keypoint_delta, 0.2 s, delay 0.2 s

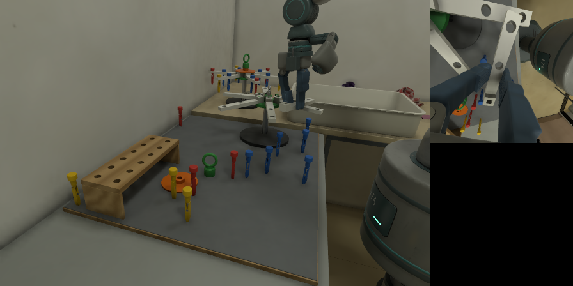R 248 218 770, 9 99 -12, 68 -15 -71, 21. Base. Camera 409, 1 41 91, 100 -3 0

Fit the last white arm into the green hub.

R518488618509499494483503504 B500500500
